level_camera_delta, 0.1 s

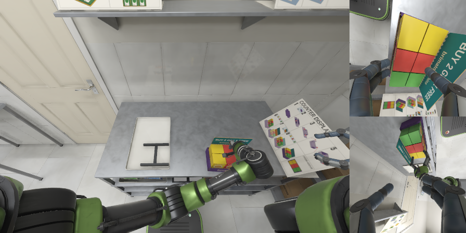R 510 410 202, -63 63 45, -39 25 -89, 60, tips 0 -39 145, 12 38 147, -12 38 147. L 312 660 271, 13 97 20, -14 -18 97, 71, tips 0 45 145, 12 -43 146, -12 -43 146. Base. Head 0 50. Camera 1678, 0 77 64, 100 0 0

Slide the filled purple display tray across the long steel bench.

R499499500501500499501t500500500i500500500m500500500 L474490498497477453500t500500500i500500500m500500500 B500500500
